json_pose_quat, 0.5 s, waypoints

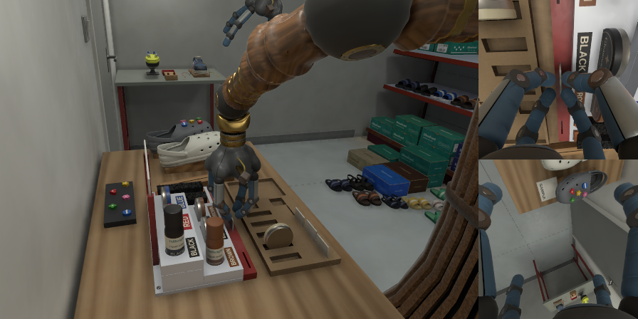R 592 -475 414, 37 -16 -91, 67 -63 38, 195, tips 0 -110 179, 109 0 179, 0 109 179, -109 0 179. L 637 26 62, -1 0 -100, 53 85 -1, 19, tips 0 20 180, 19 0 179, 0 -19 179, -19 0 179. Camera 646 774 531, -3 -91 -40, -100 2 3
{"right": {"position": [0.592, -0.475, 0.414], "rotation": [0.154, 0.893, 0.399, 0.138], "gripper": 0.195, "thumb": [0.000, -0.110, 0.179], "index": [0.109, 0.000, 0.179], "middle": [0.000, 0.109, 0.179], "ring": [-0.109, 0.000, 0.179]}, "left": {"position": [0.637, 0.026, 0.062], "rotation": [0.007, -0.275, -0.961, 0.001], "gripper": 0.019, "thumb": [0.000, 0.020, 0.180], "index": [0.019, 0.000, 0.179], "middle": [0.000, -0.019, 0.179], "ring": [-0.019, 0.000, 0.179]}}

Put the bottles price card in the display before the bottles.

{"right": {"position": [0.591, -0.475, 0.415]}, "left": {"position": [0.470, 0.008, 0.079], "rotation": [0.013, -0.259, -0.966, 0.008], "thumb": [0.000, 0.019, 0.179], "ring": [-0.019, 0.000, 0.178]}}
